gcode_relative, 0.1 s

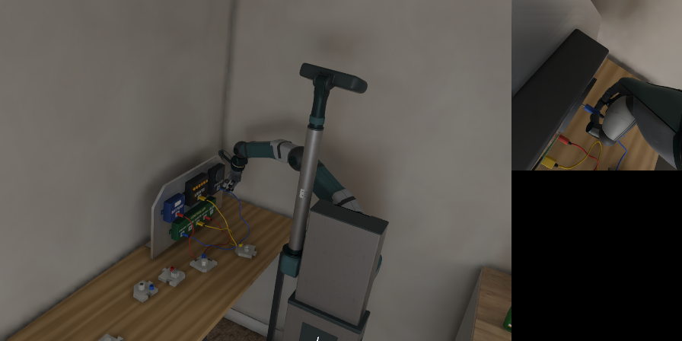R 269 671 978, -54 22 -81, 83 1 -56, 1, tips 18 35 106, 19 56 107, 7 45 62. Base. Camera -1434 -298 2020, 82 39 -42, 48 -87 11

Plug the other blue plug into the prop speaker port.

G91 G1 X-0.2 Y-0.1 Z1.3 A0.0 B0.0 C0.0 S0.0
